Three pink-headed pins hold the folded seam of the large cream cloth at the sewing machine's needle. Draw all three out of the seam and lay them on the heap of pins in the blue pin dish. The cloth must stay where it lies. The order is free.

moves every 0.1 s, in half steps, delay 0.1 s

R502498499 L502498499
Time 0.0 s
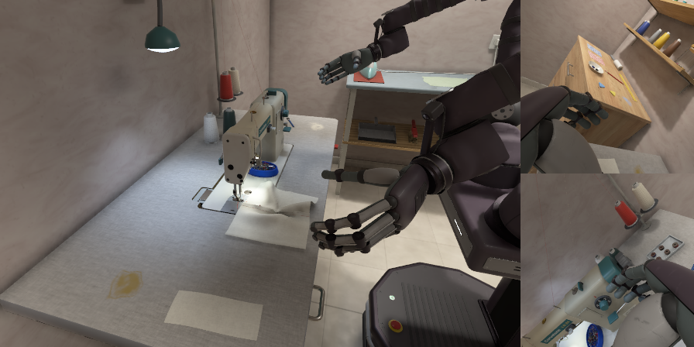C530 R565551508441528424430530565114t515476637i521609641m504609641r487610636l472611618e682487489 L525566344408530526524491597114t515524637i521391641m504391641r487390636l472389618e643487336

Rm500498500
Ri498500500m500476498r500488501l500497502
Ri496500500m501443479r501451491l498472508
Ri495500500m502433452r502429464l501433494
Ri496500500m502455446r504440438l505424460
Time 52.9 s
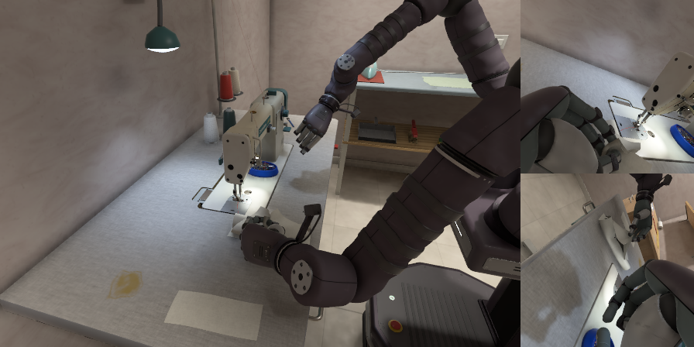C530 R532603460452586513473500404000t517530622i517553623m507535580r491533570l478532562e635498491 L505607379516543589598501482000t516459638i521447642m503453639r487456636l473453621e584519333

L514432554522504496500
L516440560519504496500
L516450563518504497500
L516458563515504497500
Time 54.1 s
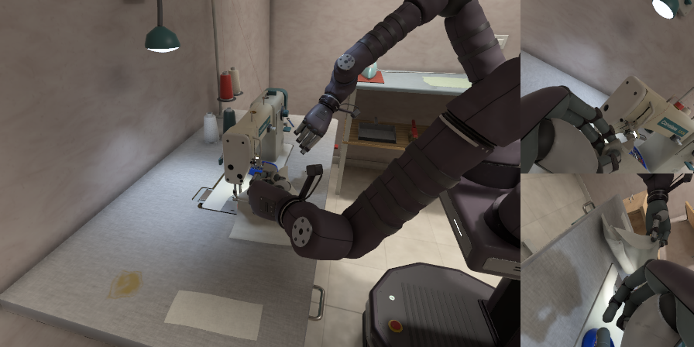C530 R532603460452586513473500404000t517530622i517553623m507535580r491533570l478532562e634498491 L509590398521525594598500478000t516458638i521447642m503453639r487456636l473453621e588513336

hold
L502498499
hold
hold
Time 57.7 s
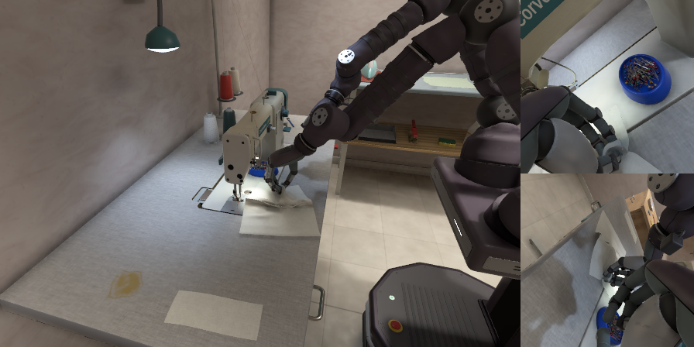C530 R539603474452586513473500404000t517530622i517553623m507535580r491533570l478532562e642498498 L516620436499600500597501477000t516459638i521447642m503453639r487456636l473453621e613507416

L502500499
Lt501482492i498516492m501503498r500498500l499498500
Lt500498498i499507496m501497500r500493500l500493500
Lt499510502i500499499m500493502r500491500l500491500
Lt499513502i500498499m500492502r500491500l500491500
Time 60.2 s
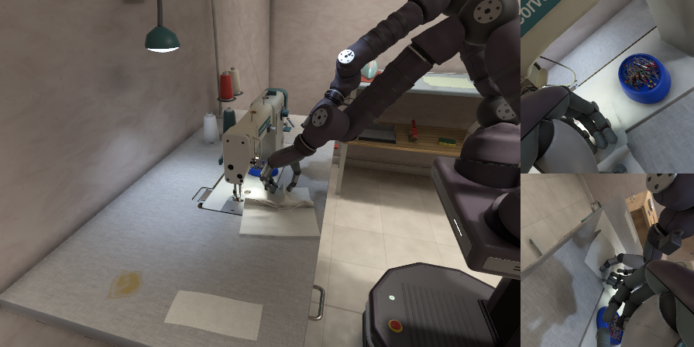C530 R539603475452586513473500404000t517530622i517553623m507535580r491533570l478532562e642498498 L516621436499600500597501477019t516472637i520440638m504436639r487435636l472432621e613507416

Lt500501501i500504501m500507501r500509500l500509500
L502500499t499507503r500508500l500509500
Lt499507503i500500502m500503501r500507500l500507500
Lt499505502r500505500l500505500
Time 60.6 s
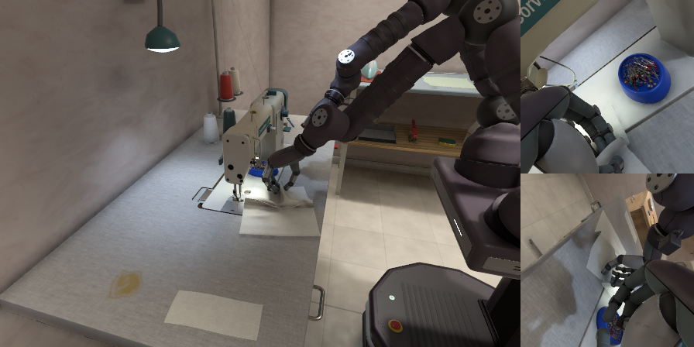C530 R539603475452586513473500404000t517530622i517553623m507535580r491533570l478532562e642498498 L516621436499600500597501477009t516469637i520446638m504444639r487445636l472442621e613507416

Lt499504501m500502501r500504500l500504500
L500500497i500501501r500503500l500503500
hold
Li500500501m500501500
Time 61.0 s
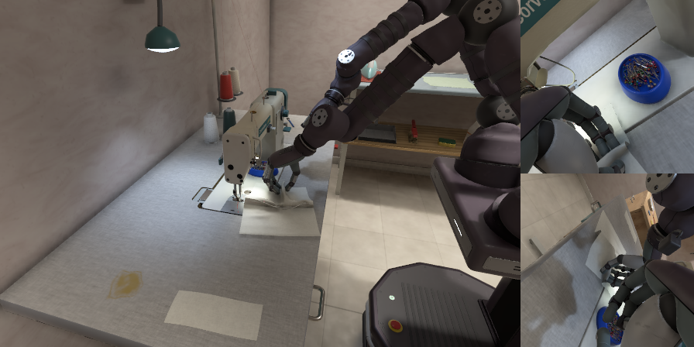C530 R539603475452586513473500404000t517530622i517553623m507535580r491533570l478532562e642498498 L516621436499600500597501477011t515472638i520447640m504446640r487450636l472447621e613507416

Lt500506501i501495501m500496501r500495500l500495500
Lt500513501i501485501m500486501r500483501l500488501
Lt500518501i500480501m500483500r500478500l500475500
Lt500517500i500480500m500485499r501484499
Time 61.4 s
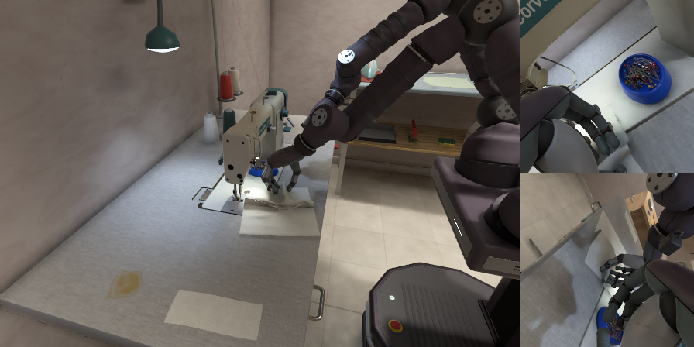C530 R539603475452586513473500404000t517530622i517553623m507535580r491533570l478532562e642498498 L516621436499600501597501477026t515479639i521439640m504438641r487439637l472439622e613507416

L502502499t500514500i500484500m500485500r501489499
L502500499t500509500i500485500m500487500r500493500l500495499
Lt500502500i500490500m500490500
Lt500497500i500501500m500501500r500504500l500505500
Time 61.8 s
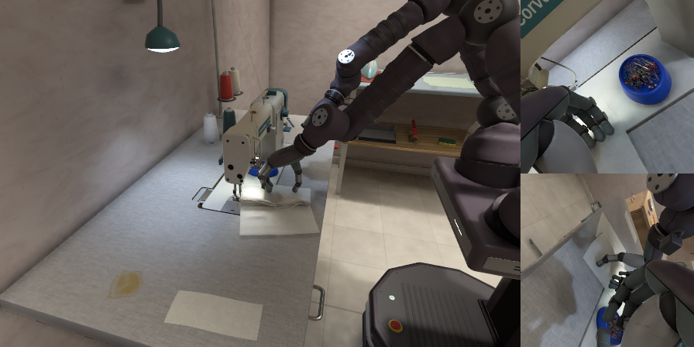C530 R539603475452586513473500404000t517530622i517553623m507535580r491533570l478532562e642498498 L516620436499600501597501477062t515496639i521419640m504420640r488423636l472421621e613507416

L500498497t500485500i500512500m500508500
Lt501475497i500518498m500512499
Lt502473496i499517497m500510498
Lt501486497i500510498m500507499r500503500l500503500
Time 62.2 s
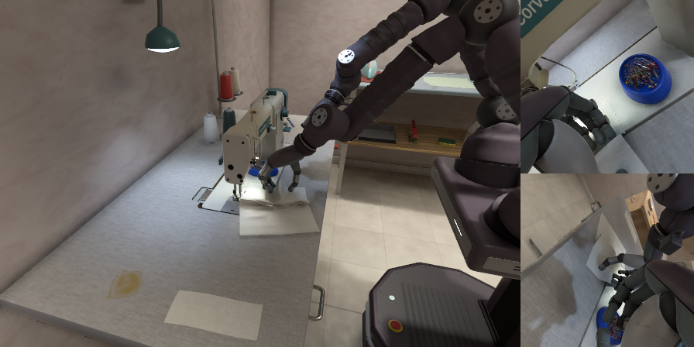C530 R539603475452586513473500404000t517530622i517553623m507535580r491533570l478532562e642498498 L516620435499600500597501477031t516477638i521433639m504429639r488429636l472426621e613507416

L502498499t500498500i500506500m500507500r500507500l500507500
Lt499505502i500503502m500507501r500511500l500511500
Lt499507502i500501502r500510500l500510500
Li500501501m500504501r500509500l500508500
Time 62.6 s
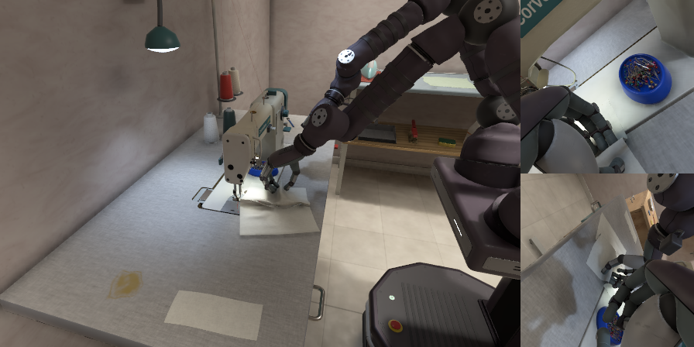C530 R539603475452586513473500404000t517530622i517553623m507535580r491533570l478532562e642498498 L516620436499600500597501477016t516471638i520441639m504438639r488437636l472435621e613507416

Li500501501m500503501r500506500l500506500
Lt499503501
Lr500502500
Lm500501500r500502500l500502500
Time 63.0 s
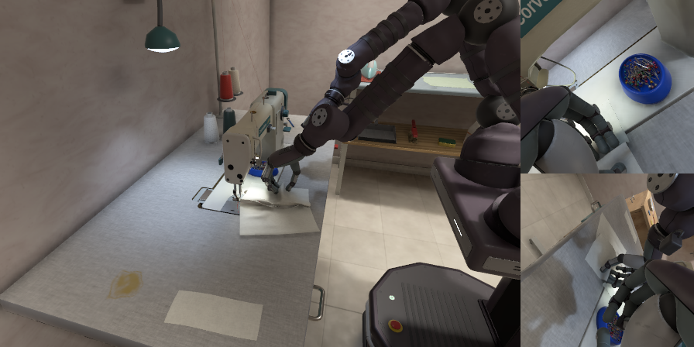C530 R539603475452586513473500404000t517530622i517553623m507535580r491533570l478532562e642498498 L516620436499600500597501477019t515476639i520442640m504441640r488445636l472443621e613507416

Lm500501500
hold
L502496499r500501500
L502492499l500501500
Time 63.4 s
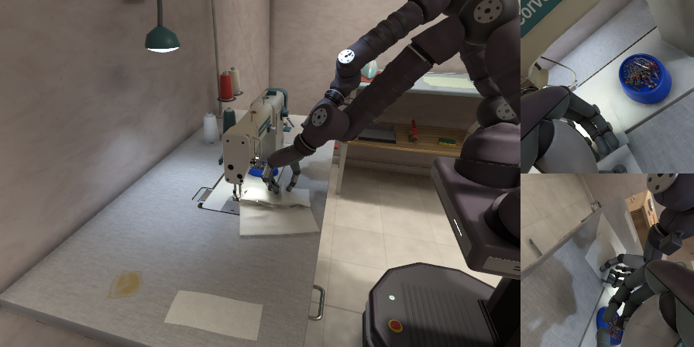C530 R539603475452586513473500404000t517530622i517553623m507535580r491533570l478532562e642498498 L516620436499600500597501477019t515477639i520442640m504442640r488447636l472444621e613507416

L503486498
L506478498
L509472496
L514466495t500505501i501492501m500492501r500490499l501491500
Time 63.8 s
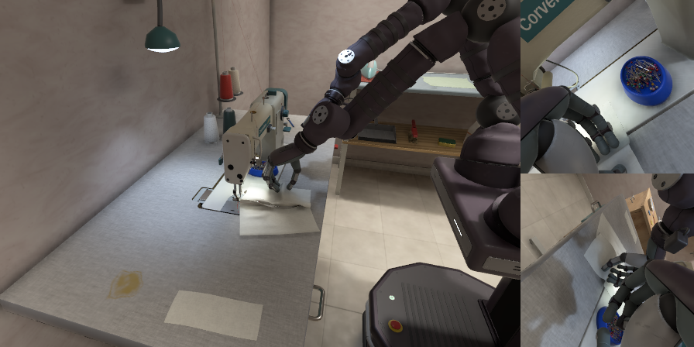C530 R539603475452586513473500404000t517530622i517553623m507535580r491533570l478532562e642498498 L517618435499600501597501477019t515477639i520442640m504442640r488447636l472445621e613506415

L520464493t500516501i501482501m500481501r500477500l500476500
L522464493t500515500
L520474493r500486500
L511484495l500495499
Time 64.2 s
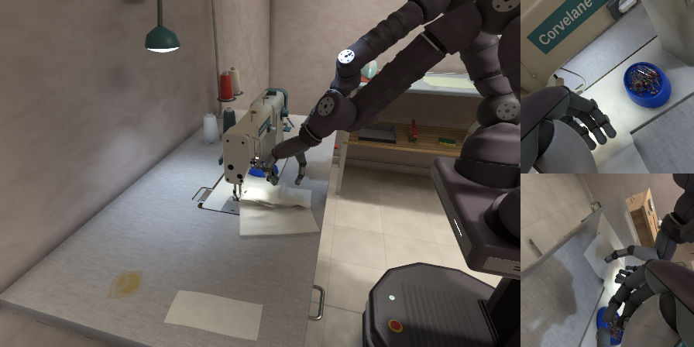C530 R539603475452586513473500404000t517530622i517553623m507535580r491533570l478532562e642498498 L520613435499600501597501477051t515491640i521425641m504425641r488426636l472423621e617502411

hold
hold
L503498498500502500500i500501499m500501499r500501500l500501500
L506498498500510500500t500498500i499503499m500502499
L508496497500520500500t501493500i499505499m500503499r500503500l500504500
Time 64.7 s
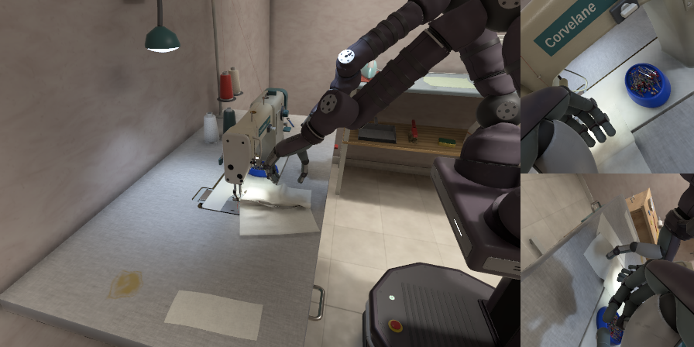C530 R539603475452586513473500404000t517530622i517553623m507535580r491533570l478532562e642498498 L520612434499600500597501477053t515492639i521424641m504424641r488423636l472420620e618501410

L509496496500532500500t500499500i500501500m500501500r500503500
L511496492500542500500t501490499i500505499m500503499r500505500l500505500
L513498491500548500500t500499500i500502500m500504500
L514498492500550500500i500504501r500504500l500504500
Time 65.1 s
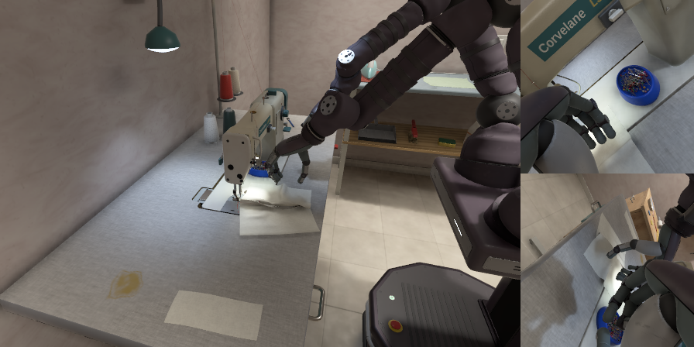C530 R539603475452586513473500404000t517530622i517553623m507535580r491533570l478532562e642498498 L522611434499600500593501462046t515488639i521428640m504426640r488427636l472425620e615498403

L512498493500550500500t499500501m500504501
L511498495500548500500t500495500i500501500m500500501r500503500l500503500
L508496494502544499500t501484498i500507498m500503499
L504496495502540499500t500497499i500503499m500501499
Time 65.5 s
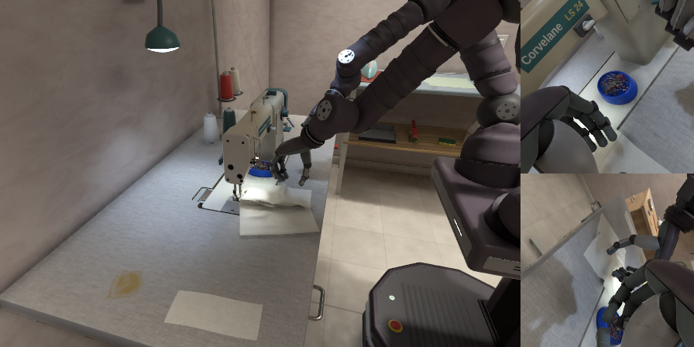C530 R539603474452586513473500404000t517530622i517553623m507535580r491533570l478532562e642498498 L524612433499600499578500437038t515484640i521432641m504431641r488431636l472429620e606495385

L502496496503536500500t500492499i500507499m500505499r500501500l500501500
L500498497501536502500t499507501i500498501m500502501l500501500e441542385
L500498497501536502500e445550397
L500500497500538500500t500506501i500497501m500500501l500501500
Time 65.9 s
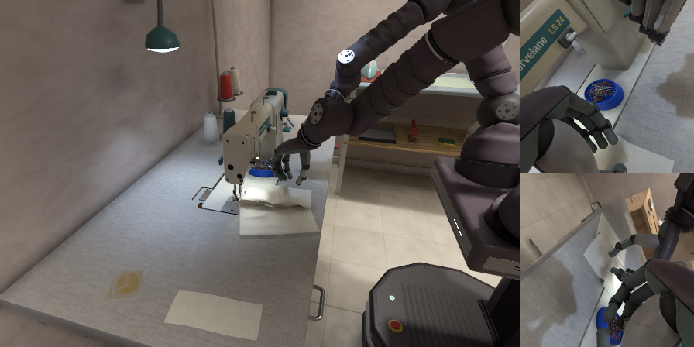C530 R539603474452586513473500404000t517530622i517553623m507535580r491533570l478532562e642498498 L524612432499600500562500421025t515476639i521438639m504434640r488433636l472430621e596499364

L499502498502542499500
L496502501502546499500
L493502500502550499500
L493502500502550499500
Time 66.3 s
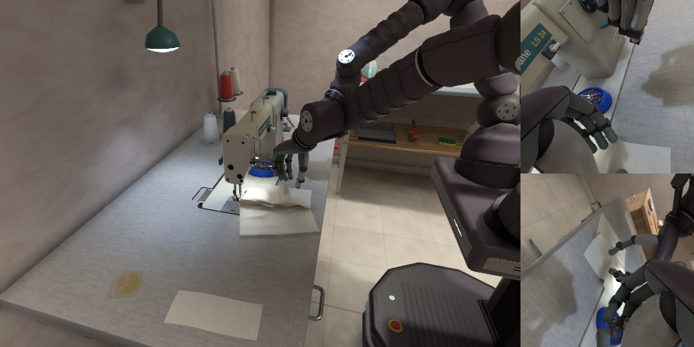C530 R539602474452586513473500404000t517530622i517553623m507535580r491533570l478532562e642498498 L524612432499600500542500409032t515482640i521435640m504434641r488433636l472431621e587510348

L492504499502550499500
L493508500502550499500
L491514501500550500500
L494520502500548500500
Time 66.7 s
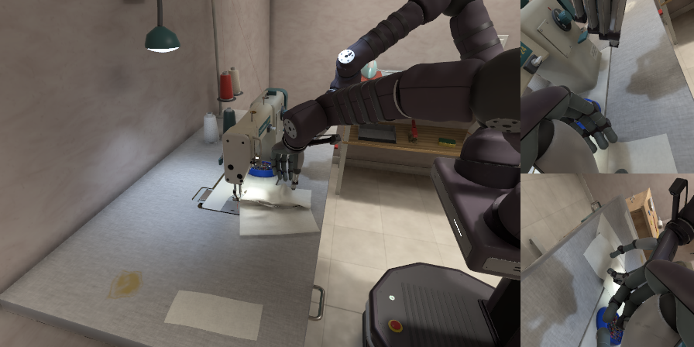C530 R539602474452586513473500404000t517530622i517553623m507535580r491533570l478532562e642498498 L522613432499600500514500401032t515482640i521435640m504434641r488433636l472431621e578524339

L494526502500544500500
L496526501499538498500
L497524500499532498500
L498516501500522500500
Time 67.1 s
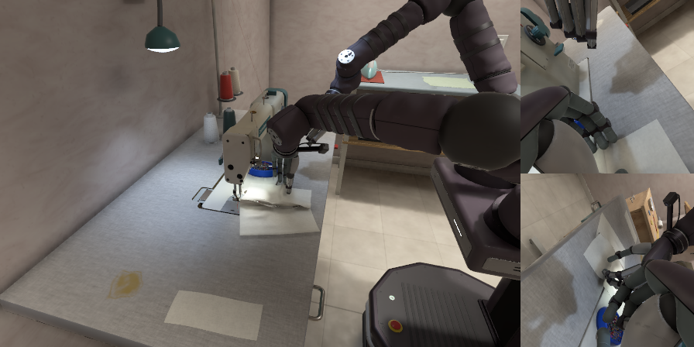C530 R539603474452586513473500404000t517530622i517553623m507535580r491533570l478532562e642498498 L521617432500600500488500401032t515482640i521435640m504434641r488433636l472431621e572537338

hold
hold
hold
hold
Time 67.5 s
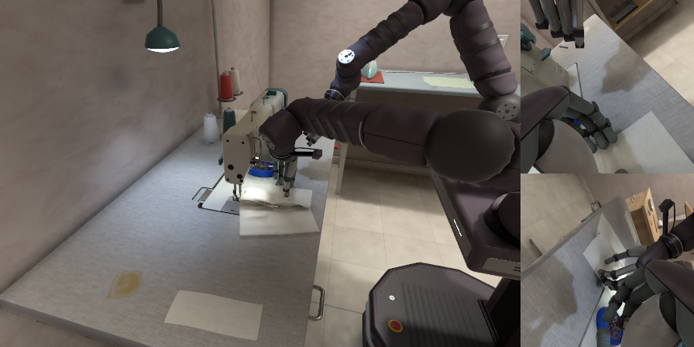C530 R539603474452586513473500404000t517530622i517553623m507535580r491533570l478532562e642498498 L520620432500600500478500402032t515482640i521435640m504434641r488433636l472431621e570541339

L502500499
L502504499
L502506499
L502508499
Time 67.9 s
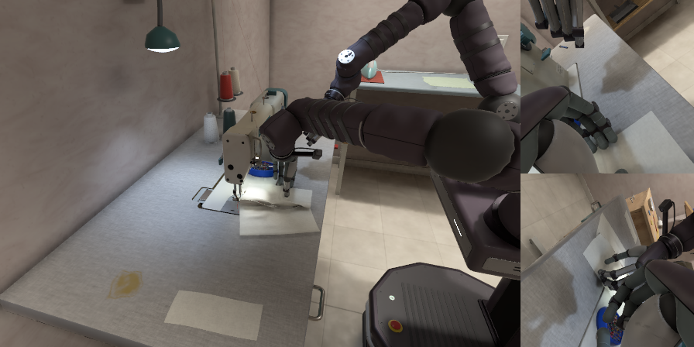C530 R539603474452586513473500404000t517530622i517553623m507535580r491533570l478532562e642498498 L520620432500600500478500402032t515482640i521435640m504434641r488433636l472431621e570541339

L503508500
L503508500
hold
L502508499
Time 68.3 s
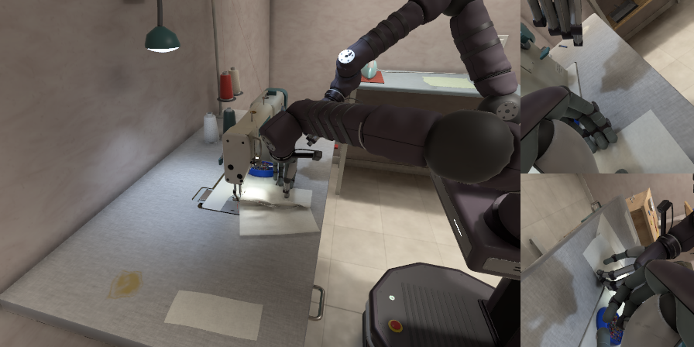C530 R539602474452586513473500404000t517530622i517553623m507535580r491533570l478532562e642498498 L520621433499600500479500402033t515483639i521435640m504435641r488433636l472431621e569541340

Lt499499500
L502506499t499498500
Lt500494500i500502500m500501500r500507500l500506500
Lt501483497i500508498m500505499
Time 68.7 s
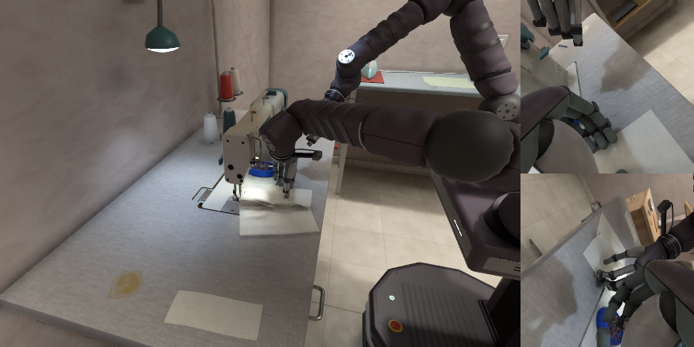C530 R539603474452586513473500404000t517530622i517553623m507535580r491533570l478532562e642498498 L520621433500600500479500402032t515482639i521435640m504435641r488433636l472431621e569541340

Lt502472493i499514496m500508497l500505500
Lt502471491i499515495m500509497r500503500l500504500
L503502498t502480493i499512496m500508498r500505500l500505500
Lt501488496i500510497m500506499r500506500l500506500
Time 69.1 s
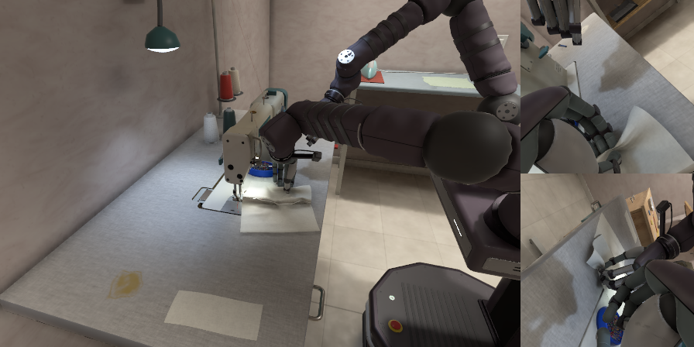C530 R539603474452586513473500404000t517530622i517553623m507535580r491533570l478532562e642498498 L520621433500600500478500402001t517460635i520446637m504443638r488440636l472438621e569542340

L502502499t501490497i500509498m500504500l500505500
L502504499t500494499i500508499m500502501r500504500l500504500
L502506499t500498500i499506499r500503500l500503500
Lt499501501i499505500m500500502r500504500l500503500
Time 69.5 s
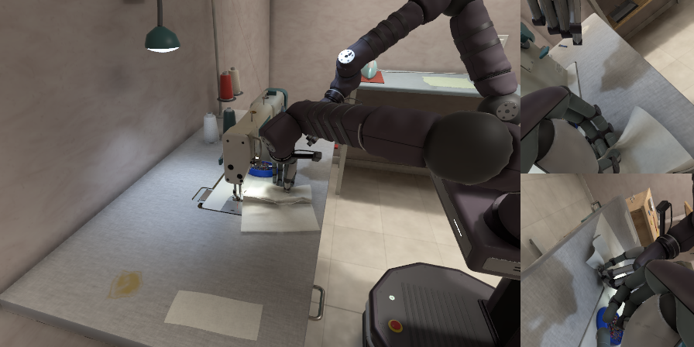C530 R539602474452586513473500404000t517530622i517553623m507535580r491533570l478532562e642498498 L520621433500600501479501402000t517459636i521446639m504448638r488446636l472444621e569542340

Lt500497500i499507499m500501501l500503500
hold
Lt501486495i499510496m500504498r500502500l500502500
L502508496t502479491i499514494m500506497l500502500
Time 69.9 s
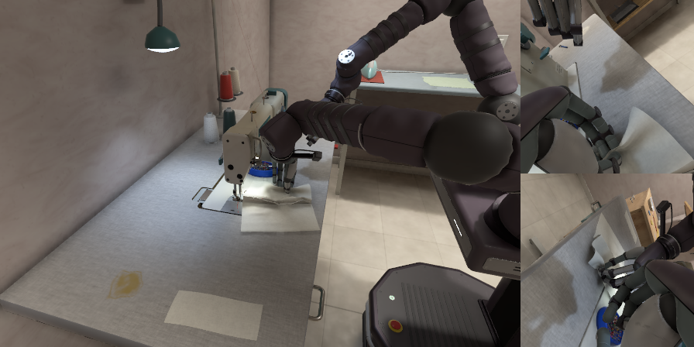C530 R539603474452586513473500404000t517530622i517553623m507535580r491533570l478532562e642498498 L520621433500600501478501402000t516462637i520448639m504449639r488450636l472448621e569542340

L502506496t502478491i499515494m500506498
hold
Lr500501500l500501500
Lt502478490i498517493m501504498r500502500l500502500
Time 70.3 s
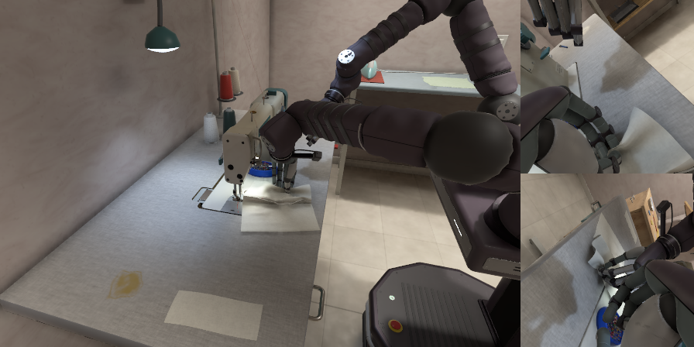C530 R539603474452586513473500404000t517530622i517553623m507535580r491533570l478532562e642498498 L520621433500600501479501402000t516460637i521447640m504453638r488452636l472450621e569542340

Lm501505498
hold
hold
Lt502477490r500501500
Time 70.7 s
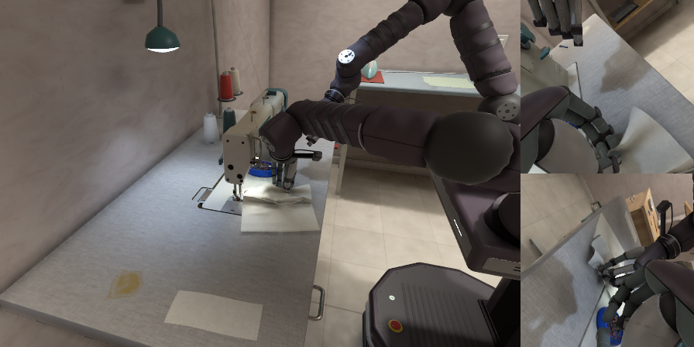C530 R539603474452586513473500404000t517530622i517553623m507535580r491533570l478532562e642498498 L520621433500600501479501402000t516460637i521447640m505453638r488454636l472452621e569542340

hold
Li499518493
L504504495
L507494492502502499500i498518493
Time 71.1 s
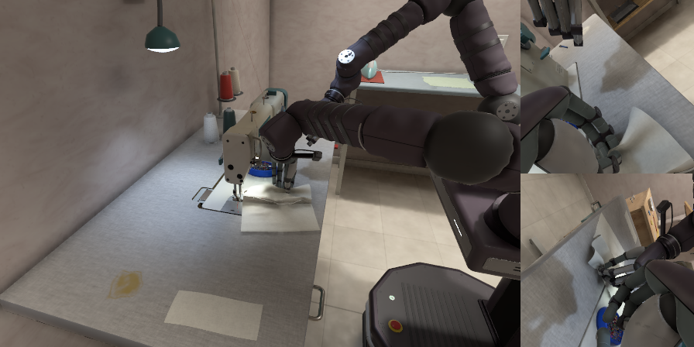C530 R539603474452586513473500404000t517530622i517553623m507535580r491533570l478532562e642498498 L520621433500600501479501402000t517461637i522448640m505453638r488454636l472452621e569542340

L511476482510506497500t501476490m500505498r500501500l500501500
L512450466521510495500
L512426449531510492500i497518492m500505498
L508418437537510490500t502475489i497519492m500506498r500501500l500501500
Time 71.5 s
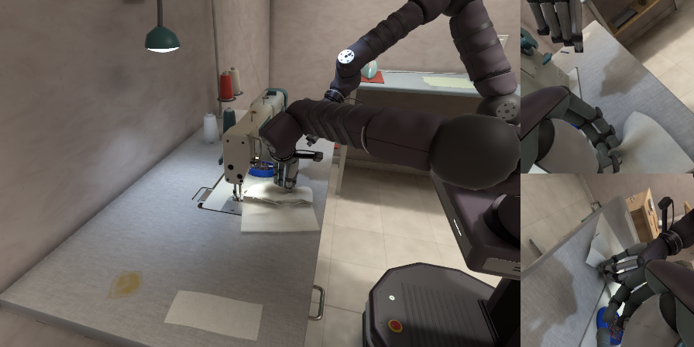C530 R539603474452586513473500404000t517530622i517553623m507535580r491533570l478532562e642498498 L522618431501600506476506403000t517460638i522448641m504453639r488455636l472452621e571542336

L503426429541508488500
L495438425542504487500l500501500
L489452421544500485500i499520491m501506497r500501500l500501500
L484466420545496487500
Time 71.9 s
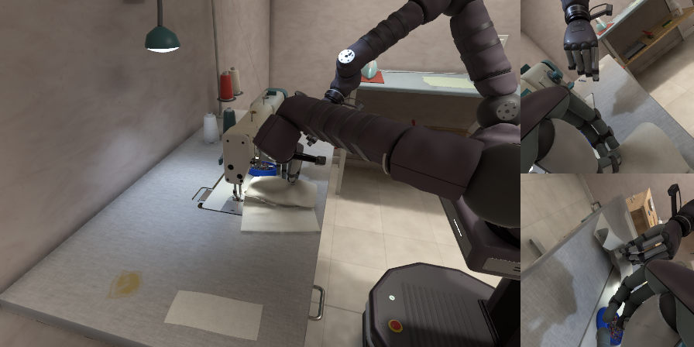C530 R539602474452586513473500404000t517530622i517553623m507535580r491533570l478532562e642498498 L523605421507596527472528408000t515461638i519448641m504454639r488456636l472453621e575547322

L479484417543494488500e524588438
L472504411543490488500i500520491
L470526411539488489500
L468546412533488491500
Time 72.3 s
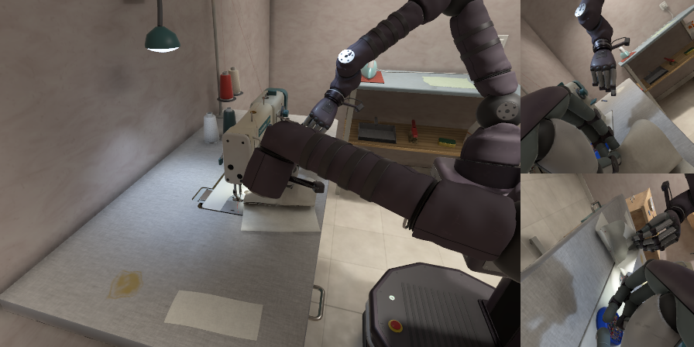C530 R539602474452586513473500404000t517530622i517553623m507535580r491533570l478532562e642498498 L519601408512585551478552418000t516461638i520448641m504454639r488457636l472454621e580560311

L471558422525490494500t502474488
L476566436516494495500l500501500
L480562453508496497500
L485552466
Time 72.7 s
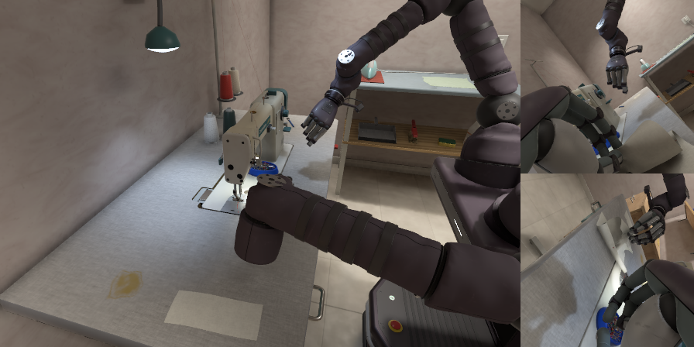C530 R539603474452586513473500404000t517530622i517553623m507535580r491533570l478532562e642498498 L514609395512575565485566426000t517460638i523448642m505454639r488457636l472454621e583574306

L491538477500498500500
hold
hold
hold
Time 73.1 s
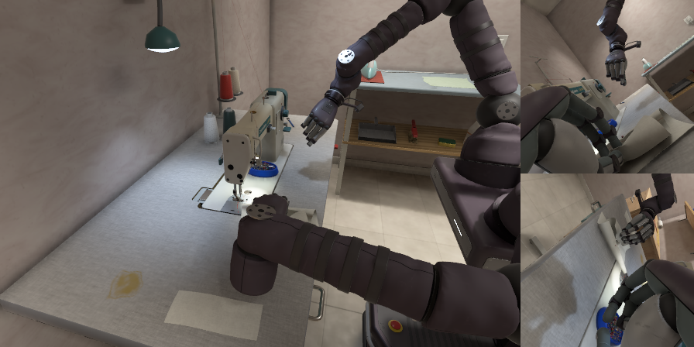C530 R539603474452586513473500404000t517530622i517553623m507535580r491533570l478532562e642498498 L512616391512574566487567427000t517460638i523448642m505454639r488457636l472455621e583579306

hold
hold
R496500481496498501500
R489504458488496501500
R479508427480492500500
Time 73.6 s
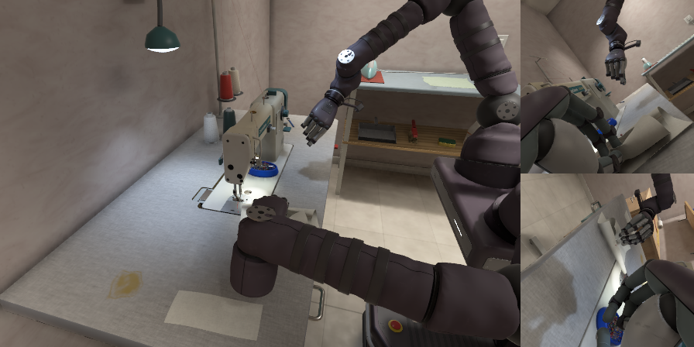C530 R539602474451586513473499404000t517530622i517553623m507535580r491533570l478532562e642498498 L512617390512574566487567427000t517460638i523448642m505454639r488457636l472455621e583579306

R470510405473490500500
R467512390467488499500
R465512384466488500500
R464512383464488502500
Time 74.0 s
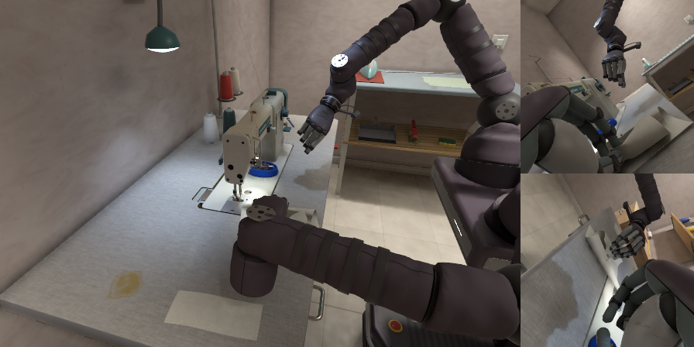C530 R535604459452587499478487403000t517530622i517553623m507535580r491533570l478532562e635503501 L512617391512574566487567427000t517460638i523448642m505454639r488457636l472455621e583579306

R464512383464488502500e428572520
R462516384464488502500
R461518385467488502500
R458524385468488501500
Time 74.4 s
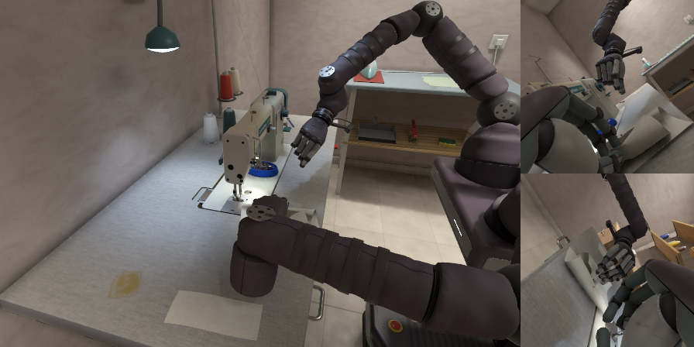C530 R527607435453585476486465407000t517530622i517553623m507535580r491533570l478532562e620518504 L512617391512574566487567427000t517460638i523448642m505454639r488457636l472455621e583579306

R454530390471490501500
R454536400477492502500
R458536415481494501500
R466530436
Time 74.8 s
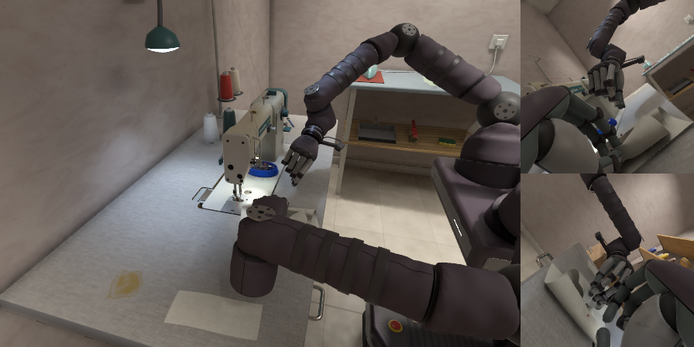C530 R521611418454580462490453412000t517530622i517553623m507535580r491533570l478532562e610529503 L512617391512574566487567427000t517460638i523448642m505454639r488457636l472455621e583579306

R475522456491498501500
R487512475
hold
hold
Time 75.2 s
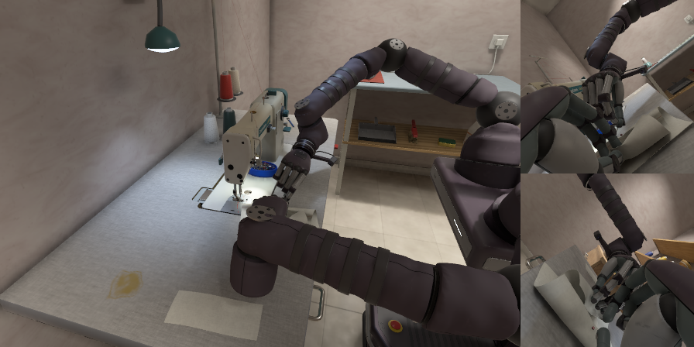C530 R516616409455578456492448415000t517530622i517553623m507535580r491533570l478532562e603538500 L512617390512574566487567427000t517460638i523448642m505454639r488457636l472455621e583579306

R501498502500500500500
hold
hold
hold
